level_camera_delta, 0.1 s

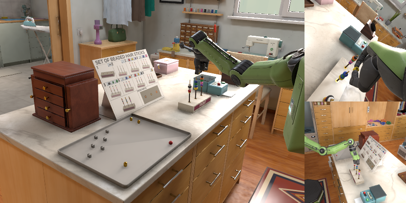R 260 374 1384, 0 100 0, 49 1 87, 1, tips 18 34 106, 18 57 108, 7 44 64, -10 42 58. Base. Camera 551, 1 36 93, 100 -4 0

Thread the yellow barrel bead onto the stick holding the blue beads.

R498502500500498500499t500504499i501496498m500500500r500500500 B500500500
